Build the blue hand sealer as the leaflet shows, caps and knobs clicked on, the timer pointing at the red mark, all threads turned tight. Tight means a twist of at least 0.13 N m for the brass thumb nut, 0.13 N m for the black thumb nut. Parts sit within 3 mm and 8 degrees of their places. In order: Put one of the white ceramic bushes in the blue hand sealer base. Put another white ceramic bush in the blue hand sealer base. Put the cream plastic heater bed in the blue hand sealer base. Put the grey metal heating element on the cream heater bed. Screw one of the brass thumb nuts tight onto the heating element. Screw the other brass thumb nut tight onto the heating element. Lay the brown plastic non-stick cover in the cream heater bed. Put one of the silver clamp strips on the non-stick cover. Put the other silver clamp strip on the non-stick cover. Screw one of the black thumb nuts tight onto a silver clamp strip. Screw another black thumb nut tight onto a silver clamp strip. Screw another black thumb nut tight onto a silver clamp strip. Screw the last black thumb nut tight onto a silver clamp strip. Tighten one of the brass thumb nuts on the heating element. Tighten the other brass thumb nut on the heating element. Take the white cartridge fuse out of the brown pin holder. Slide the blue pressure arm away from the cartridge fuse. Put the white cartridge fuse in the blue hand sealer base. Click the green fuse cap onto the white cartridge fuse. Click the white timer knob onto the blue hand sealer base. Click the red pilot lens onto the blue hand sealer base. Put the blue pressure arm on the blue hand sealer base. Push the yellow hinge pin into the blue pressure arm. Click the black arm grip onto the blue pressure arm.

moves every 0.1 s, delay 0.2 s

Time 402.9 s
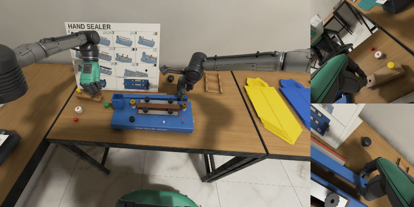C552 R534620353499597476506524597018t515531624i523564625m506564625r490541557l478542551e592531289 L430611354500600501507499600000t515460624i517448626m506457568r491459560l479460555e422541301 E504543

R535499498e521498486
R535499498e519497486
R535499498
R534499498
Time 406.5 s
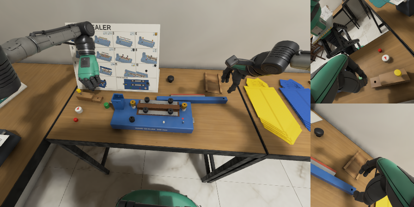C552 R577600352500600500505500600046t515517624i524577625m507578625r490540566l478540559e621527259 L431604354499600501484499599000t515459624i517448626m506457568r491459560l479460555e419539300 E504543

L504501498500481500500
L505501499500480500500
L505501499500480499500e487499494
L504501499500481499500e486498493
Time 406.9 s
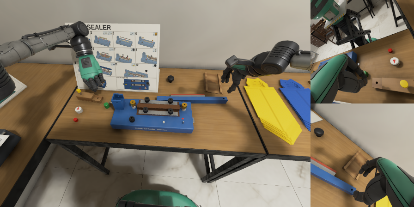C552 R577600352500600500505500600046t515517624i524577625m507578625r490540566l478540559e621527259 L434605354499600501454498589000t515459624i517448626m506457568r491459560l479460555e415541298 E504543

L504501498500481500500e484499492
L505500498500480500500e484500491
L505500498500480500500e483500490
L504500498500481499500e483499489
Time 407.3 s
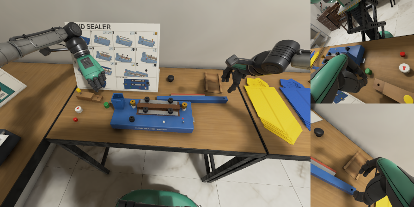C552 R577599352500600500505500600046t515517624i524577625m507578625r490540566l478540559e621527259 L435605353499600501434498575000t515459624i517448626m506457568r491459560l479460555e409540295 E504543

L504502498500481499500
L504501499500481500500
L505501498500480500500
L505501498500480500500
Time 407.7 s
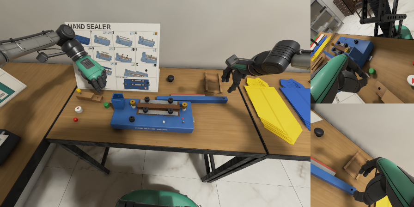C552 R577599352500600500505500600046t515517624i524577625m507578625r490540566l478540559e621527259 L437605352499600501416499554000t515459624i517448626m506457568r491459560l479460555e402540290 E504543

L504501498500481500500
L504501499500481500500
L504501499501481499500
L504501498501480499500
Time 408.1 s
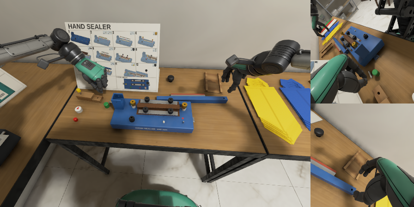C552 R577599352500600500505500600046t515517624i524577625m507578625r490540566l478540559e621527259 L439606352498600500404498528000t515459624i517448626m506457568r491459560l479460555e396540285 E504543

L504501498500480500500e487495486
L505501498500481500500
L505501498500481500500
L504502498500481500500
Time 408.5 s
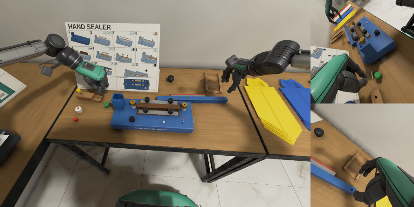C552 R577600352500600500505500600046t515517624i524577625m507578625r490540566l478540559e621527259 L441607352499600500400499500000t515459624i517448626m506457568r491459560l479460555e390539279 E504543

L504501499500480500500i501502499
L504501498500480499500
L504501498500481499500t500497499
L504501498500481500500i500503499
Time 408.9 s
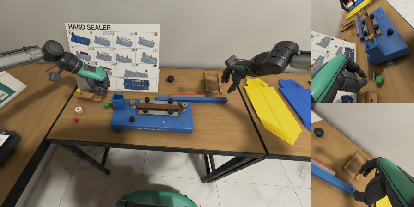C552 R577600352500600500505500600046t515517624i524577625m507578625r490540566l478540559e621527259 L443608351499600500404499472000t515459624i518447626m506457568r491459560l479460555e386538274 E504543

L505501498500481500500
L505501498500480500500e495493493
L504502498500480500500
L504501499500480500500
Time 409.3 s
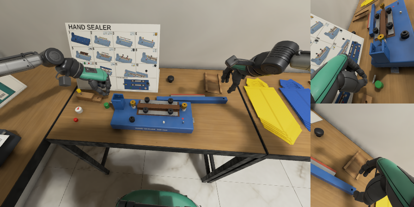C552 R577600352500600500505500600046t515517624i524577625m507578625r490540566l478540559e621526259 L444608350499600500417499444000t515459624i517447626m506457568r491459560l479460555e384536270 E504543

L504501498500480500500
L504501498500480500500
L505502498499481500500
L505501499499481500500
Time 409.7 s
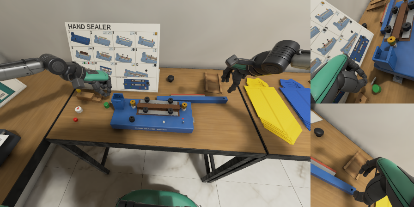C552 R577599352500600500505500600046t515517624i524577625m507578625r490540566l478540559e621527259 L446609350499600500434499425000t515459624i517447626m506457568r491459560l479460555e382535268 E504543

L505502498500480500500
L504503498500480500500
L503510498500483500500
L503516499500487500500
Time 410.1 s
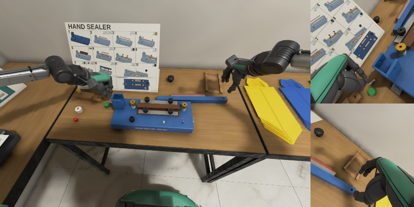C552 R577599352500600500505500600046t515517624i524577625m507578625r490540566l478540559e621527259 L448610349500600499460499409000t515459624i517447626m506457568r491459560l479460555e382535268 E504543

L502519499500493500500
L501516499
L500509499
hold
